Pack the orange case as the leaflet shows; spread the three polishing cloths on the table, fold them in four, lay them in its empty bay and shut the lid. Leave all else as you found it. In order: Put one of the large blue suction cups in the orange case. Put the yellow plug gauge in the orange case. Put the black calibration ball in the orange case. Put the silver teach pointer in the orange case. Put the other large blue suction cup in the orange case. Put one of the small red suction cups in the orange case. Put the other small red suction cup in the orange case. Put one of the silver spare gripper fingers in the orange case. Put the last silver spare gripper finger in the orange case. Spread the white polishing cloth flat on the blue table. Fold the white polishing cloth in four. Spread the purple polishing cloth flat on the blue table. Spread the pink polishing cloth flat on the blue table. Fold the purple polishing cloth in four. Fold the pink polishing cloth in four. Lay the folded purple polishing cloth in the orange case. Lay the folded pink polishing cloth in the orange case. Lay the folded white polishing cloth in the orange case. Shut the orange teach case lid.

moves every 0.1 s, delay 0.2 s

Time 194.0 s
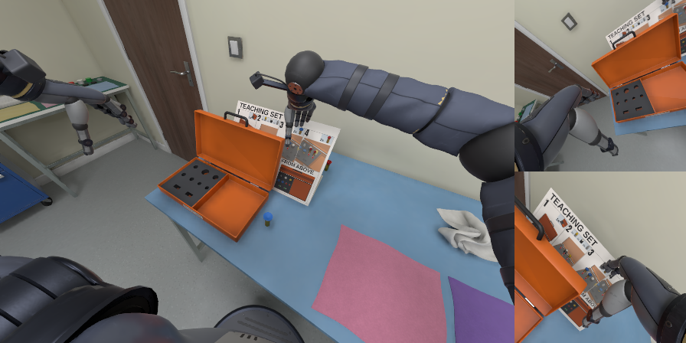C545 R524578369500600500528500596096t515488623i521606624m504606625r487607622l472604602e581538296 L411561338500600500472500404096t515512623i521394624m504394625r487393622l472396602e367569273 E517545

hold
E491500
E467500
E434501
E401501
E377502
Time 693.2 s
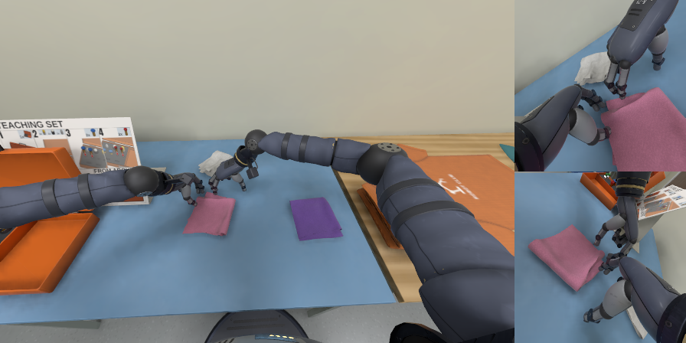C546 R472629349501600500400501493089t515495624i524598626m507598625r490541566l478540559e566569320 L444630342521598495493496400039t515480624i524426626m506426626r490460566l478461559e369560273 E497546

L500502500
R500501500
hold
R500500500
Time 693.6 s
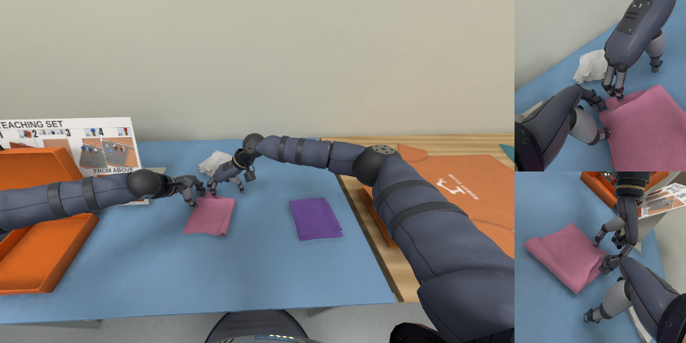C546 R470631349501600500400501493089t515495624i524598626m507598625r490541566l478540559e564570320 L444632342521598495494496400039t515480624i524426626m506426626r490460566l478461559e370562273 E497546

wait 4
R501499500
hold
hold
hold
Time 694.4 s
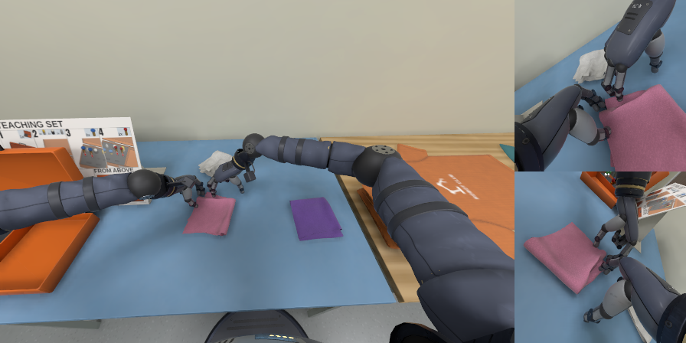C546 R470631349501600500400501493089t515495624i524598626m507598625r490541566l478540559e564570320 L444632342521598495494496400039t515480624i524426626m506426626r490460566l478461559e370562273 E497546

R500502500 L501501501
R500504500 L502501502500501500500t500499500i500501500m500501500
R500505499 Lt501494499i500503499m500503499r500500499
R500504500 Lt500499500i500501500m500501500r501500500
Lt500495499i500503499m500503499r500500499
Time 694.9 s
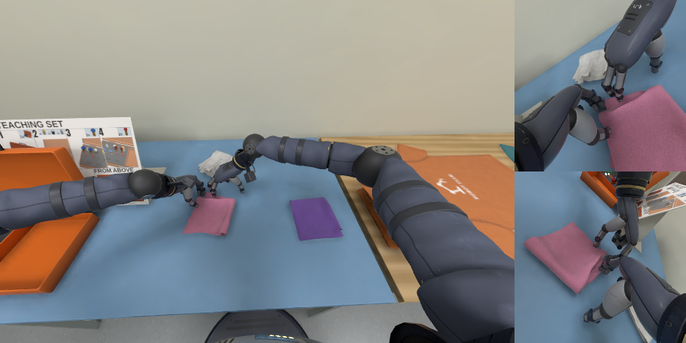C546 R471632349501600500400501493089t515495624i524599626m507598625r490541566l478540559e564571320 L445632342521598495493496400039t515480624i524426626m506426626r490460566l478461559e370562274 E497546

Lt500502500i500499500m500499500r500500501
Lt500501501i501500500m500500501
Lt500501501i500499501m500500501
Lt500495500i500502500m500503500r500500499l501500499
Ri499499500 Lt500499500i500501500m500502499r500500499l501500500
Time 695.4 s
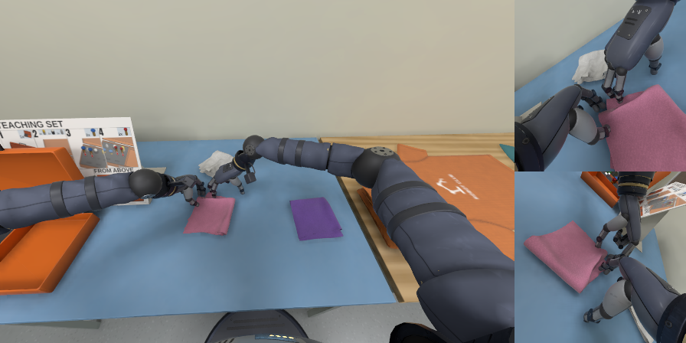C546 R470633349501600500400501493089t515495624i524599625m507598625r490541566l478540559e564571320 L445632342521598495493496400035t515478624i524428625m506427626r490460566l478461559e370562274 E497546

Lt500493499i500504499m500504499l500500499
Lt501490498i499505499m500506498r500500497l500500497
Lt500497500i500504500m500504500r500500501l500500501
Lt500503501i500498501m500499501r500500501
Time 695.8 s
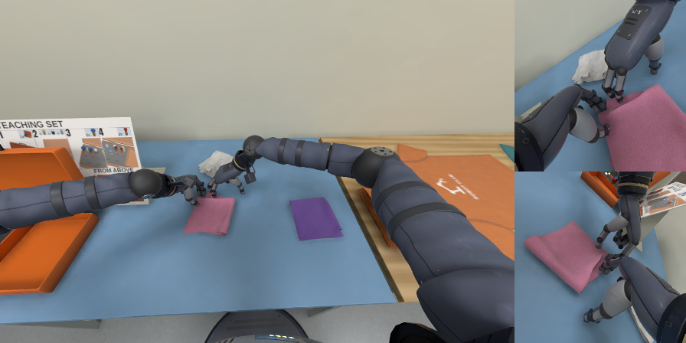C546 R470633349501600500400501493089t515495624i523598625m506598625r490541566l478540559e564571320 L445632342521598495493496400027t515473624i524430625m506431625r490460565l479461559e370562274 E497546

Lt500499500i500501500m500500501r500500501l500500501
Lt500501500i500502500r500500501l500500501
Lt500497499m500502499r500500499
Lt500493498i500504499m500504498r500500498l500499498
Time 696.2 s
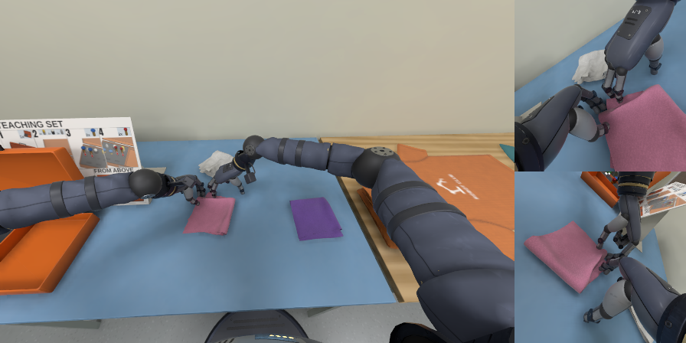C546 R470633349501600500400501493089t515495624i523598625m506598625r490541566l478540559e564571320 L445632342521598495493496400023t516471624i523432625m506433625r490460566l479461559e370562274 E497546

Lt501488497i499505499m500506498r500500497l501500497
Lr500500497l501499497
Li499503499r500500497l501499497
Lt500496499i500503499m500503500r500500497
